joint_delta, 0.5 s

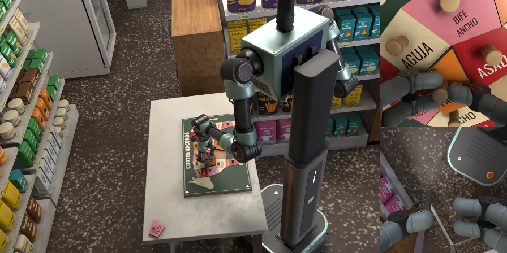R joints -35 3 122 5 -89 -119, 217 -236 898, -4 4 -100, -51 86 6, 18, tips 0 -18 129, 12 17 131, -12 17 130. L joints -25 12 107 9 -89 105, 241 300 852, -13 4 -99, 19 -98 -7, 3, tips 0 11 129, 12 -9 131, -12 -9 130. Torso joints 908. Base. Camera -803 1048 2375, 60 -39 -70, -64 -76 -12

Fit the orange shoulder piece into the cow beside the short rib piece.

R500500500500500500501t500500500i500500499m500501500 L455503516495593509497t500499499i500502499m500500500
